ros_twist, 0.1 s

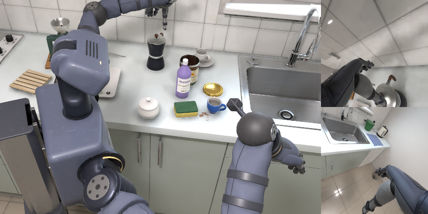R 449 -328 309, 0 0 -100, 100 0 0, 96, tips 15 -12 123, 21 106 124, 4 106 125, -13 107 122, -28 104 102. L 529 595 230, 0 10 -99, 8 -99 -10, 96, tips 15 12 123, 21 -106 124, 4 -106 125, -12 -105 122, -27 -100 104. Base. Camera 4 -655 948, 30 67 -68, 93 -37 3

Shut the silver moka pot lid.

right_twist: {linear: {x: 0.000, y: 0.000, z: 0.000}, angular: {x: 0.00, y: 0.00, z: 0.00}}
right_gripper: {position: 0.096}
right_thumb: {thumb_x: 0.000, thumb_y: 0.000, thumb_z: 0.000}
right_index: {index_x: 0.000, index_y: 0.000, index_z: 0.000}
right_middle: {middle_x: 0.000, middle_y: 0.000, middle_z: 0.000}
right_ring: {ring_x: 0.000, ring_y: 0.000, ring_z: 0.000}
right_little: {little_x: 0.000, little_y: 0.000, little_z: 0.000}
left_twist: {linear: {x: -0.037, y: -0.044, z: -0.066}, angular: {x: -0.08, y: 0.04, z: 0.58}}
left_gripper: {position: 0.096}
left_thumb: {thumb_x: 0.000, thumb_y: 0.000, thumb_z: 0.000}
left_index: {index_x: 0.000, index_y: 0.000, index_z: 0.000}
left_middle: {middle_x: 0.000, middle_y: 0.000, middle_z: 0.000}
left_ring: {ring_x: 0.000, ring_y: 0.000, ring_z: 0.000}
left_little: {little_x: 0.000, little_y: 0.000, little_z: 0.000}
cmd_vel: {linear: {x: 0.000, y: 0.000}, angular: {z: 0.00}}
